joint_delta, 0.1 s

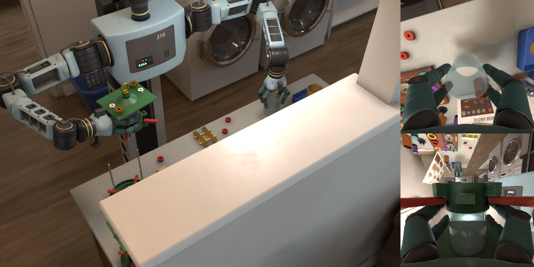R joints 113 90 -112 110 -15 80 4, 364 -224 367, -15 96 -25, -99 -15 0, 70, tips 19 -42 131, 19 44 131, -19 39 131, -19 -39 131. L joints 96 93 -110 120 -98 77 105, 363 397 121, 0 0 -100, 22 98 0, 53, tips 19 33 131, 19 -35 131, -19 -35 131, -19 34 131. Torso joints 710. Base. Camera 1380 -587 1343, -60 37 -71, 54 84 -2

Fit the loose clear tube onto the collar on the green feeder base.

R500500501500500500501485t499513499i503479498m503482498r503517498 L546516576519557613497485t499483496i500525494m500525494r500478495 B500500500
